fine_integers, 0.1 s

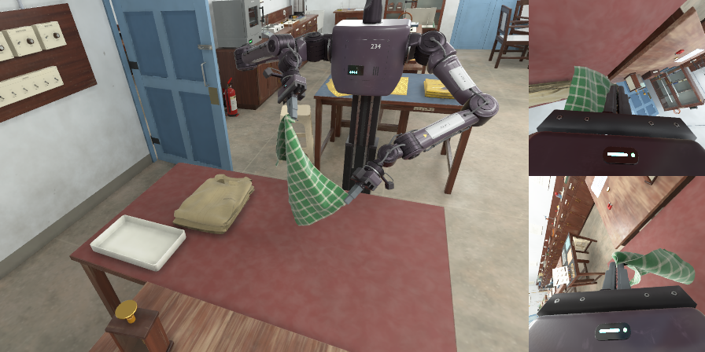R 572 -161 526, 74 29 -60, -29 -67 -68, 2. L 597 37 245, 67 -50 -55, 74 51 43, 2. Base. Camera 1483 148 932, -76 -36 -55, -38 92 -7
57203,-16147,52615,-22698,7661,-9172,215,59714,3740,24548,12039,17854,-529,195,0,0,0

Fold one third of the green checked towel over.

57562,-18029,51920,-23343,7159,-9658,13,59745,5063,26705,12631,17885,358,0,2,-3,4
